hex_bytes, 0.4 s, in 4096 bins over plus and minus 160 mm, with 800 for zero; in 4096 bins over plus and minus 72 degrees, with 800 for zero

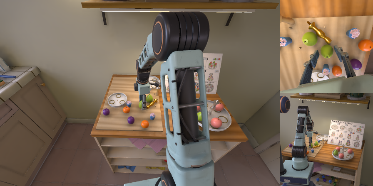R 17 574 531, 0 100 0, 20 0 -98, 64. Base. Camera 621, 0 67 74, 100 0 0

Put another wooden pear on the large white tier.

8018007FE800800800B20800800800
